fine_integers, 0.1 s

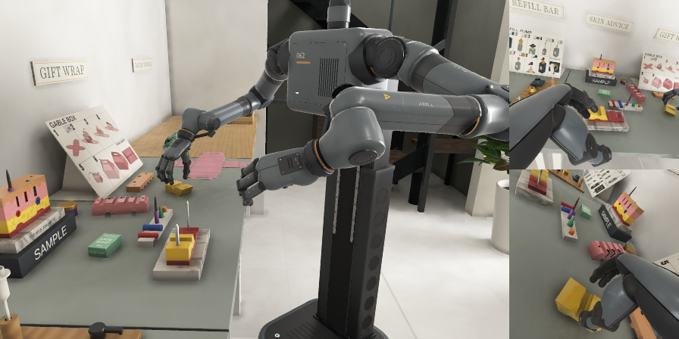R 424 -351 58, 0 0 -100, 97 26 0, 54, tips 17 15 124, 27 83 125, 6 87 124, -16 88 121. L 502 242 224, -28 -67 -69, -92 38 0, 61, tips 17 -8 124, 27 -86 125, 6 -85 125, -16 -86 121. Base. Camera 924 773 471, -57 -77 -30, -80 59 1
42427,-35079,5776,-19120,-24899,-66,5371,1705,1509,12384,2688,8342,12495,560,8718,12415,-1629,8826,12110,50166,24223,22410,13358,-20023,5698,6139,1712,-754,12359,2708,-8556,12489,560,-8530,12493,-1605,-8552,12094,0,0,0

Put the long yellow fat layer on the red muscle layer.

42383,-35181,5803,-19131,-24900,-60,6566,1709,571,12395,2714,8820,12493,560,8855,12464,-1663,8800,12111,50166,24228,22408,13354,-20020,5701,6131,1707,-734,12361,2715,-8573,12490,560,-8547,12496,-1611,-8514,12090,2,0,3
